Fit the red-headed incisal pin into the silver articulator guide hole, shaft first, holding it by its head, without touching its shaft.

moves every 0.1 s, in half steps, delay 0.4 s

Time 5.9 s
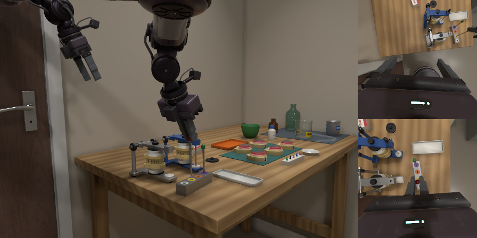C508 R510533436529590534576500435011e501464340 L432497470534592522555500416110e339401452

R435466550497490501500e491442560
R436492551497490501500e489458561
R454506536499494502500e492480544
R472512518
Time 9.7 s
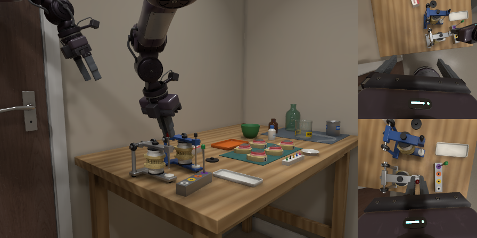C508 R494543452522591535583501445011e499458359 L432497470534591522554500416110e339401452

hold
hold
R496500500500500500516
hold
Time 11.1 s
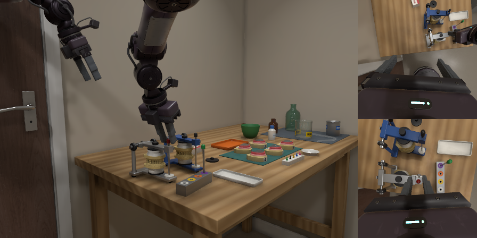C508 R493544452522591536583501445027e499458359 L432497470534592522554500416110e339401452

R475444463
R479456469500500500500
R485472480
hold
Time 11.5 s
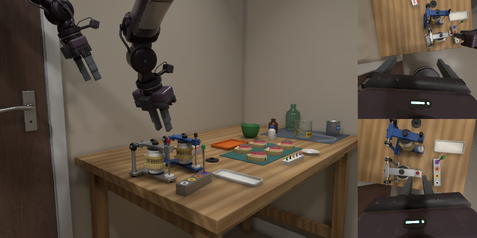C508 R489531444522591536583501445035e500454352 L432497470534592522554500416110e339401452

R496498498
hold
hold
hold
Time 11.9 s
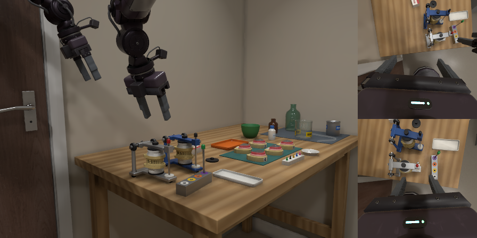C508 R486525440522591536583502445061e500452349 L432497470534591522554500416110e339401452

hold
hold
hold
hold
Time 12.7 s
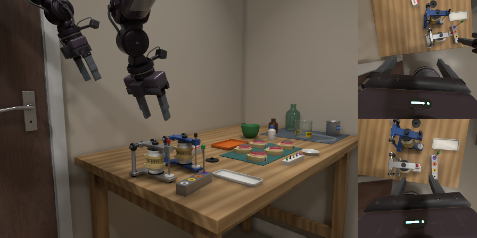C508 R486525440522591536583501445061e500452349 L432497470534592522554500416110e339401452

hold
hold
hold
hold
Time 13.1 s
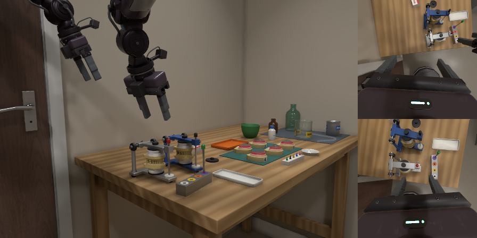C508 R486525440522591536583501445061e500452349 L432497470534592522554500416110e339401452

done
